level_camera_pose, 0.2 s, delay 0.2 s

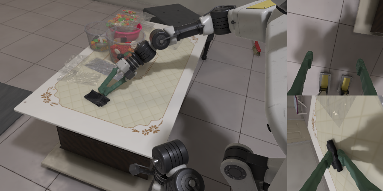R -130 673 833, -69 61 -39, 45 79 42, 15. L 103 767 386, 0 100 0, 37 0 93, 124. Camera 1097, 4 64 77, 100 -7 0
R467668458431561461545579542015 L526692346500600500537500593124

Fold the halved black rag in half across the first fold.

R470662460440575471553564555030
